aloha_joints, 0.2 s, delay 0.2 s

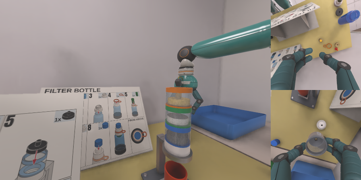R joints 98 67 -77 83 98 -86 1, 556 -276 169, 0 1 -100, 80 60 0, 47, tips 0 -32 145, 12 32 146, -12 32 146. L joints 112 103 -75 99 -69 105 106, 404 443 339, 0 -1 -100, 14 99 -1, 17, tips 0 18 146, 12 -17 147, -12 -17 147. Torso joints 451. Base. Camera 196 -11 280, 99 -13 -7, -13 -99 0
[1.949, 1.802, -1.310, 1.731, -1.212, 1.826, 1.848, 0.14, 0.000, 0.018, 0.146, 0.012, -0.017, 0.147, -0.012, -0.017, 0.147, 1.714, 1.161, -1.348, 1.455, 1.710, -1.507, 0.022, 0.37, 0.000, -0.032, 0.145, 0.012, 0.032, 0.146, -0.012, 0.032, 0.146, 0.451, 0.000, 0.000, 0.000]

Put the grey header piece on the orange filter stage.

[1.950, 1.801, -1.309, 1.733, -1.211, 1.826, 1.851, 0.14, 0.000, 0.018, 0.146, 0.012, -0.017, 0.147, -0.012, -0.017, 0.147, 1.714, 1.161, -1.348, 1.453, 1.710, -1.507, 0.019, 0.26, 0.000, -0.008, 0.137, 0.012, 0.012, 0.141, -0.012, 0.014, 0.142, 0.451, -0.010, 0.052, -0.071]
